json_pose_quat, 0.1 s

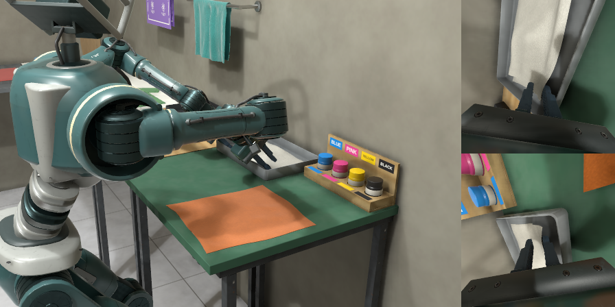R 571 24 832, 67 -1 -75, -75 2 -67, 20. L 567 220 830, 66 -2 -75, -75 1 -66, 20. Base. Camera -236 -1079 1387, 49 79 -36, 85 -52 0
{"right": {"position": [0.571, 0.024, 0.832], "rotation": [0.250, -0.651, 0.671, -0.254], "gripper": 0.020}, "left": {"position": [0.567, 0.220, 0.830], "rotation": [0.244, -0.656, 0.666, -0.257], "gripper": 0.020}, "base": [0.000, 0.000, 0.000]}

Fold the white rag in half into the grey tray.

{"right": {"position": [0.568, 0.024, 0.839]}, "left": {"position": [0.563, 0.219, 0.835], "rotation": [0.244, -0.657, 0.666, -0.257]}}
